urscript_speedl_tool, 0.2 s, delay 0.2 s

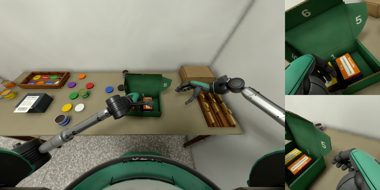R 223 431 319, -63 74 -24, -32 3 95, 80, tips 15 -1 124, 21 94 125, 4 95 125, -13 95 122, -26 92 108. L -18 452 258, 25 97 0, -2 1 -100, 30, tips 15 -25 124, 21 -69 125, 4 -69 126, -12 -69 122, -28 -72 110. Base. Head 0 49. Camera 1346, 0 80 60, 100 0 0

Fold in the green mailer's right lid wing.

speedl(in_tool([0.000, 0.000, 0.000, 0.00, 0.00, 0.00]), a=5) # right
rq_move(43) # right
set_thumb([0.000, 0.000, 0.000]) # right
set_index([0.000, 0.000, 0.000]) # right
set_middle([0.000, 0.000, 0.000]) # right
set_ring([0.000, 0.000, 0.000]) # right
set_little([0.000, 0.000, 0.000]) # right
speedl(in_tool([0.000, 0.000, 0.000, 0.00, 0.00, 0.00]), a=5) # left
rq_move(176) # left
set_thumb([0.000, 0.000, 0.000]) # left
set_index([0.000, 0.000, 0.000]) # left
set_middle([0.000, 0.000, 0.000]) # left
set_ring([0.000, 0.000, 0.000]) # left
set_little([0.000, 0.000, 0.000]) # left
set_base([0.000, 0.000, 0.00])
set_head([0.00, 0.00])
